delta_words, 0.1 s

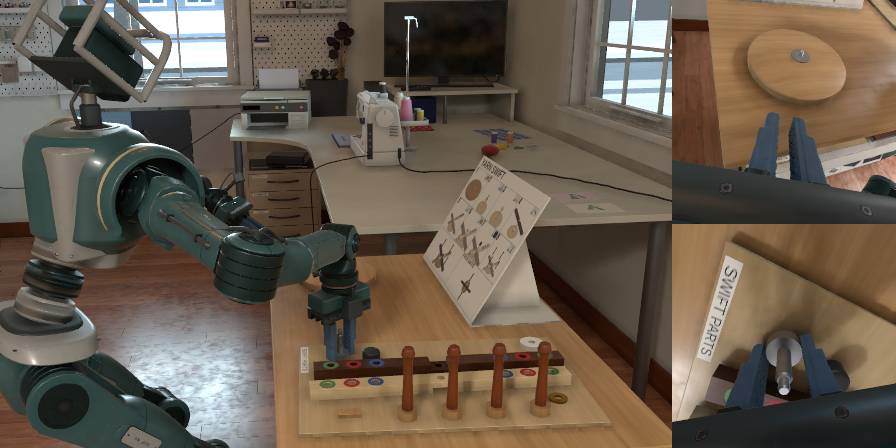R -1 600 1198, 1 100 -1, 76 0 66, 31. L -184 537 1704, 81 52 -26, -30 -1 -95, 12. Base. Camera 625, 0 29 96, 100 1 0

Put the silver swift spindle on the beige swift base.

R away 1 tipaway 0 close 31
